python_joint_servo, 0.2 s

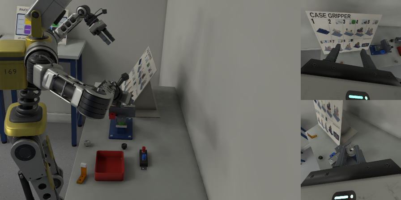R joints 85 60 -107 136 23 -35 -118, 411 -75 174, 58 61 -54, 73 -69 0, 26. L joints -1 66 40 126 -89 87 -1, 393 354 329, 66 -34 -67, -46 -89 0, 62. Torso joints 473. Base. Camera 99 -1420 821, 27 87 -42, 96 -26 8
right.servo_j([1.488, 1.050, -1.868, 2.369, 0.401, -0.609, -2.052])
right.gripper.move(0.026)
left.servo_j([-0.014, 1.146, 0.695, 2.191, -1.559, 1.515, -0.011])
left.gripper.move(0.062)
torso.move(0.473)
base.move(0.000, 0.000, 0.000)

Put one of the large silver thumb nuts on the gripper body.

right.servo_j([1.335, 1.102, -1.876, 2.391, 0.206, -0.582, -2.012])
right.gripper.move(0.017)
left.servo_j([-0.014, 1.146, 0.696, 2.192, -1.560, 1.515, -0.010])
